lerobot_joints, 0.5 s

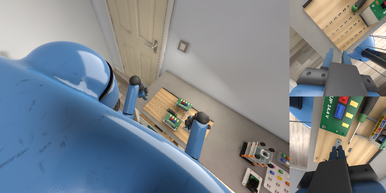R joints -19 1 106 0 -106 -102, 419 -102 98, 0 0 -100, 86 51 0, 8. L joints 28 -9 124 20 -110 -72, 377 293 155, 20 -26 -95, -78 -62 0, 30. Torso joints 766. Base. Camera 79 43 874, 36 32 -88, 66 -75 0
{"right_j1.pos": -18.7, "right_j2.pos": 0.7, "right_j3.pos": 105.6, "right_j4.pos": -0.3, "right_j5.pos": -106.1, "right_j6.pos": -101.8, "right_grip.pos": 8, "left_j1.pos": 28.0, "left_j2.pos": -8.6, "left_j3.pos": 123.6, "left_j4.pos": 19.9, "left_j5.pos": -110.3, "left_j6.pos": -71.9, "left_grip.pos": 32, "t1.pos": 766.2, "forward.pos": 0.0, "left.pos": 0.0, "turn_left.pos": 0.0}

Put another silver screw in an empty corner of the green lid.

{"right_j1.pos": -24.6, "right_j2.pos": 3.2, "right_j3.pos": 106.1, "right_j4.pos": -0.1, "right_j5.pos": -109.2, "right_j6.pos": -151.5, "right_grip.pos": 0, "left_j1.pos": 28.0, "left_j2.pos": -8.6, "left_j3.pos": 123.6, "left_j4.pos": 19.9, "left_j5.pos": -110.3, "left_j6.pos": -71.9, "left_grip.pos": 32, "t1.pos": 766.2, "forward.pos": 0.0, "left.pos": -0.1, "turn_left.pos": 0.0}
